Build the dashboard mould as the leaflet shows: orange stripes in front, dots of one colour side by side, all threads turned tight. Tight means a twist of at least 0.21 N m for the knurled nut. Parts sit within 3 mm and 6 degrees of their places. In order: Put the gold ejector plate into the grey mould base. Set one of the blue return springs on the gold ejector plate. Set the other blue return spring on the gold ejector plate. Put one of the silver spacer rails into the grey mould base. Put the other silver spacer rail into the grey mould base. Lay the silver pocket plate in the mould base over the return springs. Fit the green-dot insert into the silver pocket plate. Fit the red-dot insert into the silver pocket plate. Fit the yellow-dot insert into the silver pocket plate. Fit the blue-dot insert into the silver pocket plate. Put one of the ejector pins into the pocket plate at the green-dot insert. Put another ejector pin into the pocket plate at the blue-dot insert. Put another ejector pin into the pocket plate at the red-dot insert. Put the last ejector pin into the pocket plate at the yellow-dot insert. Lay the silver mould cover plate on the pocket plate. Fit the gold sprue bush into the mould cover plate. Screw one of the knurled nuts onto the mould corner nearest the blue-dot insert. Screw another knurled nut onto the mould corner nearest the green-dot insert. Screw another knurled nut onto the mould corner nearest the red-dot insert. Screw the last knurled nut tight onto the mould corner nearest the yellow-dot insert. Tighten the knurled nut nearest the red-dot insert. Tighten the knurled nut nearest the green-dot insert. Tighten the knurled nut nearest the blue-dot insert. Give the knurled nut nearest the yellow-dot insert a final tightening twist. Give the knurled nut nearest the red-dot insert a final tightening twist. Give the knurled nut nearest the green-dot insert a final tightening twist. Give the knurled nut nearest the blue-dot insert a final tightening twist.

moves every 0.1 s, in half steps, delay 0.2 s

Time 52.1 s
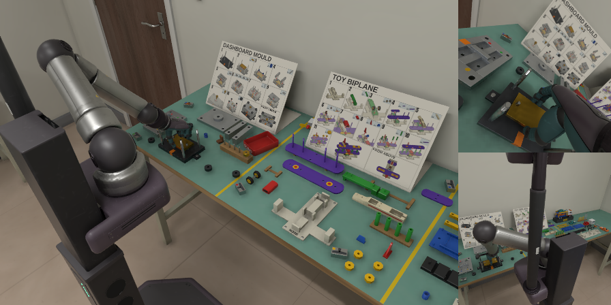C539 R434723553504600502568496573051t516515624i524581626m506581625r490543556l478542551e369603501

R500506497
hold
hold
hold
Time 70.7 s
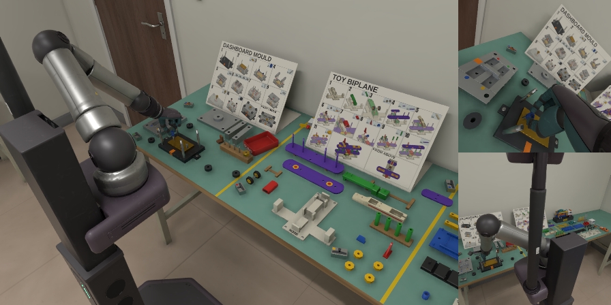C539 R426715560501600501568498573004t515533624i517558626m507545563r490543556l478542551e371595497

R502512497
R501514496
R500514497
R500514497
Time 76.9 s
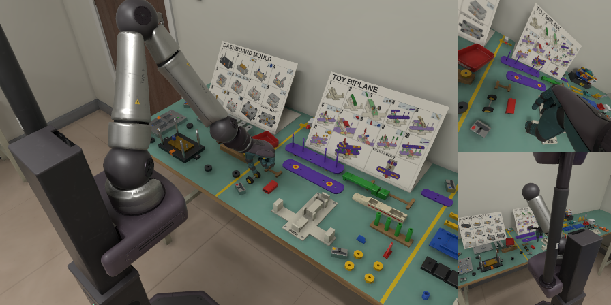C539 R515697473501600501592498539016t515525624i515568626m507544574r490540566l478539560e441572473

R618498383501524498500e606520465
R619498382501526498500e604522461
R619500382500526500500e601526456
R619500382498524499500
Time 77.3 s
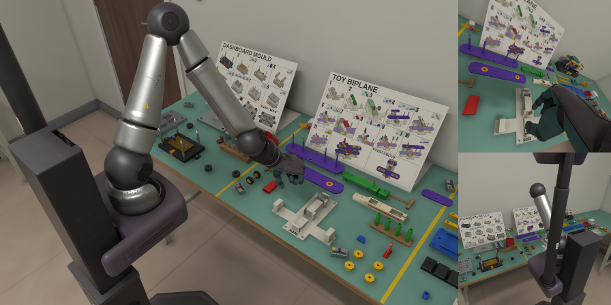C539 R535697454502600501596498526016t515525624i515568626m507544574r490540566l478539560e460575468

R618500383498524499500
R616500385498524499500e586534445
R616498385501524498500e584540445
R616498385501522498500e581548448
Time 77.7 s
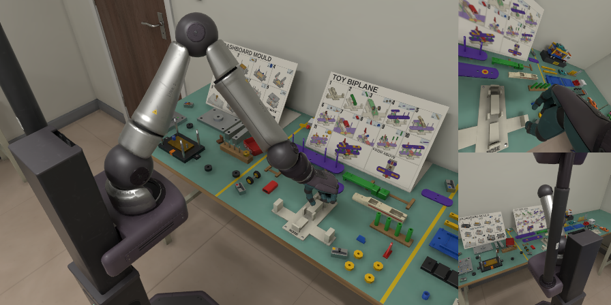C539 R555697434502600500599498512016t515525624i515568626m507544574r490540566l478539560e477579460

R618498383501522498500
R618500383498522499500
R616498385498522499500
R615500386500520497500
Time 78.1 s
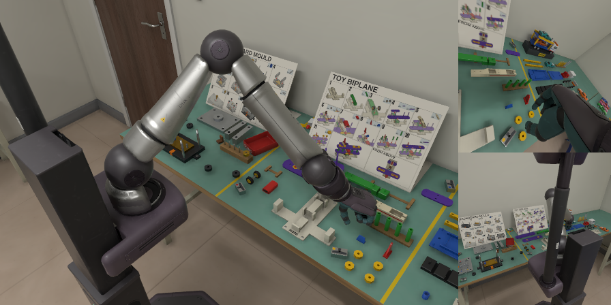C539 R575697415502600500600498499016t515525624i515568626m507544574r490540566l478539560e491587451

R615506386500520497500
R614520388501520498500
R608546396501518498500
R597572408500516497500
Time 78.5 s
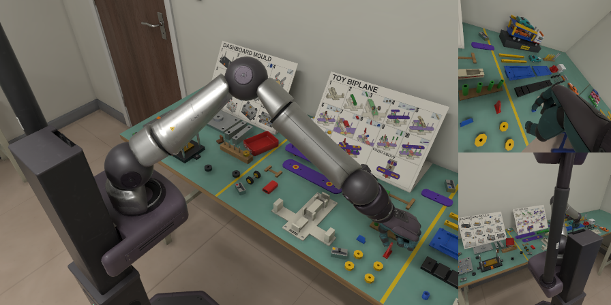C539 R595698395502600500599498487016t515525624i515568626m507544574r490540566l478539560e504600443

R568590433500512497500
R540592460500508497500
R516564485
R505532496
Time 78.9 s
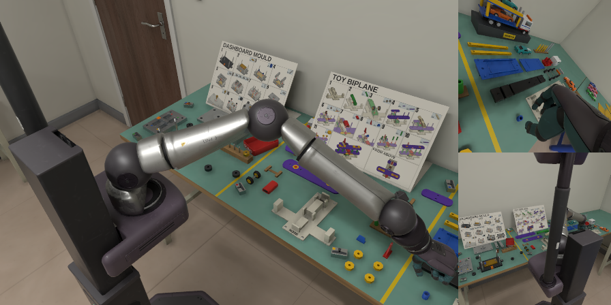C539 R610710381502600500598498479016t515525624i515568626m507544574r490540566l478539560e514621431

hold
R497500500
hold
hold
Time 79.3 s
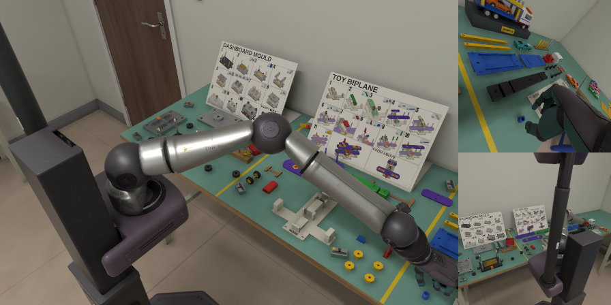C539 R612716380503600499597497478016t515525624i515568626m507544574r490540566l478539560e516629428

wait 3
R496498502
R495498504
hold
hold
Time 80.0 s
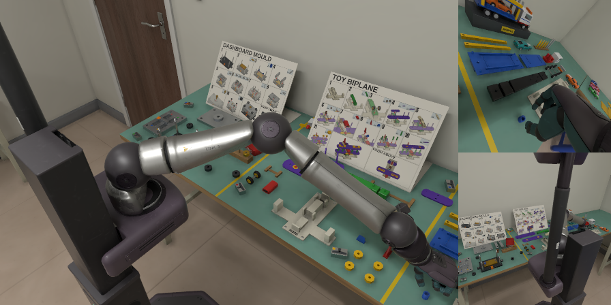C539 R611716380503600499597497478016t515525624i515568626m507544574r490540566l478539560e516629428

hold
hold
R497516498
R495536496
R495550496
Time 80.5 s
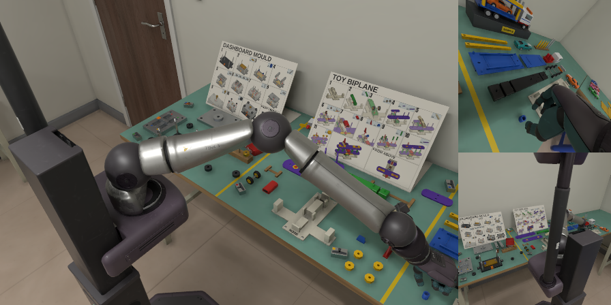C539 R611716380503600499597497478016t515525624i515568626m507544574r490540566l478539560e516628429

R496550499t500505500i500494500
R496540499
R496528499t500505500i500494500
R498514499t500504500i501494500
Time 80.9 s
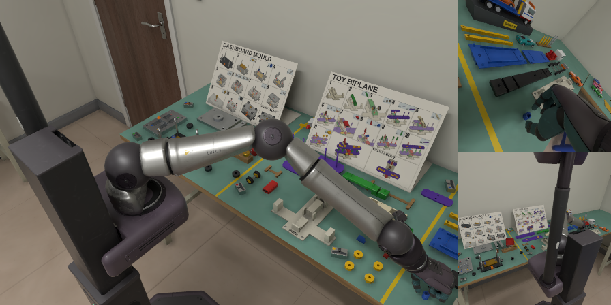C539 R611724380502600500597497478012t515528624i515565626m507544574r490540566l478539560e517633427

Rt500504500i501494500
Rt500504500i501493500
Rt500502499i500496498
Rt501507498i501493497m500500499r500500499l501500499
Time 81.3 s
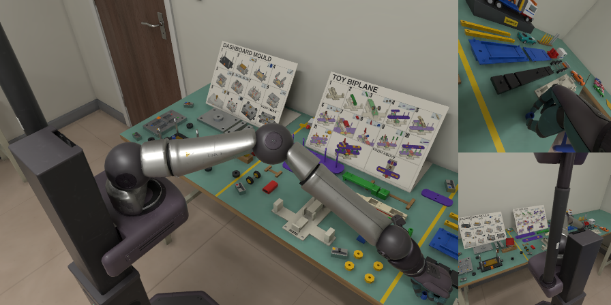C539 R611727380503600500597497478005t515532625i516559626m507544574r490540566l478539560e517635427

Rt501511496i502489495m500500497r500500497l501500497
R497498500t501512496
Rm500500497r500500497l501500497
Rm500500497r500500497l501500497
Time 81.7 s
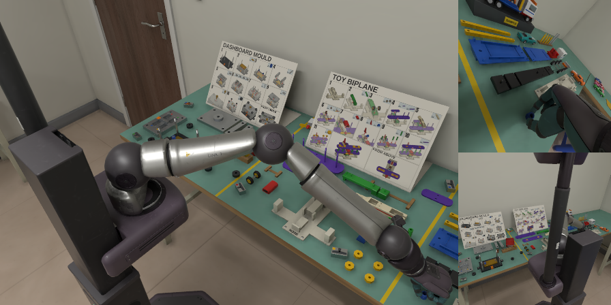C539 R611727380503600499597497478004t515532624i516557625m507544572r490540564l479539558e517635427

Ri502489496m500500497
Rt501511497m500500497r500500497l500500498
hold
R497480500m500500497r500501497l500500498
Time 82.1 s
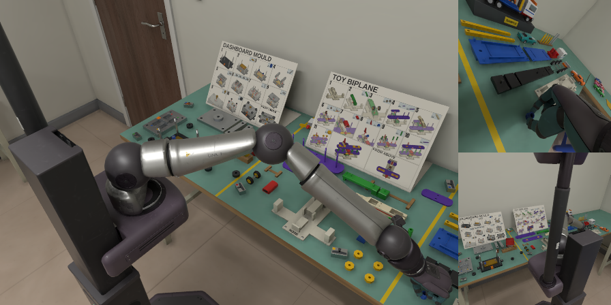C539 R611727380503600499597497478003t515533624i517558625m507544568r490540561l479539555e517635427

R497448500
R494408505m500500497l500501498
R482376514500498500500
R463366532500488500500m500501498r499501499l500501499e471384538
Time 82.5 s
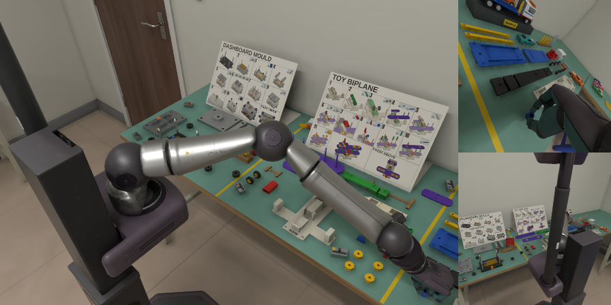C539 R611723380503600500597497478003t515533624i517557625m507544565r490541558l479539553e517634427

R440374557500476500500e457366540
R417400578499464502500e446362539
R398430596500458503500r500502499l500501499
R388460609500454503500
